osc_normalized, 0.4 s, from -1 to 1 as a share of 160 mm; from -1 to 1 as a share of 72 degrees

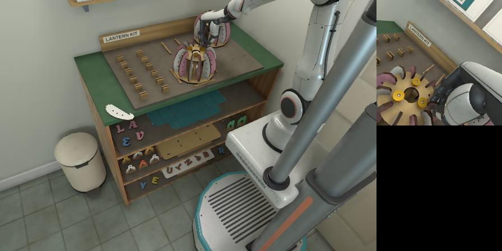R 644 -11 1010, 6 3 -100, 98 20 6, 0, tips 22 55 176, 34 75 178, 10 76 178, -15 61 80, -31 59 72. Base. Camera -265 678 1699, 54 -37 -75, -51 -86 7

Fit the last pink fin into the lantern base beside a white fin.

[0.004, 0.004, 0.040, 0.000, 0.000, 0.000, 1.00, -0.024, -0.167, 0.081, 0.023, 0.083, 0.038, 0.008, 0.074, 0.043, 0.000, 0.000, 0.000, 0.000, 0.000, 0.000, 0.000, 0.000, 0.000]
